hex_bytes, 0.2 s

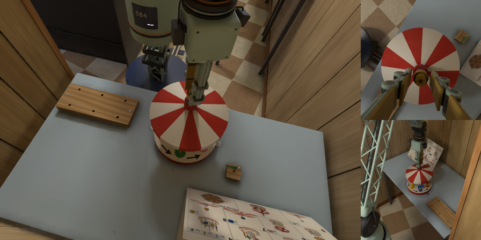R 58 443 336, 0 100 0, 18 0 -98, 43. Camera 733, 5 88 48, 100 -5 0

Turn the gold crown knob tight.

8008008007FF801409C14
